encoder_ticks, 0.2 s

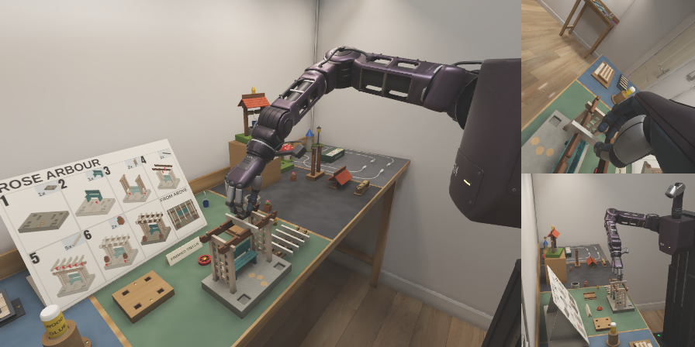R joints 105 29 -121 103 92 -24 7, 498 24 184, 5 5 -100, 40 91 7, 12, tips 13 27 104, 20 51 105, 5 52 105, -8 34 55, -18 33 50. Torso joints 742. Base. Camera 285 479 471, 33 -86 -38, -94 -35 -3
3247,2374,672,3219,3090,1775,2133,12,13,27,104,20,51,105,5,52,105,-8,34,55,-18,33,50,742,0,0,2048

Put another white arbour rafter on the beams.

3254,2466,679,3271,3131,1758,2048,3,14,32,103,20,49,105,5,50,104,-8,34,54,-18,33,49,742,0,0,2048
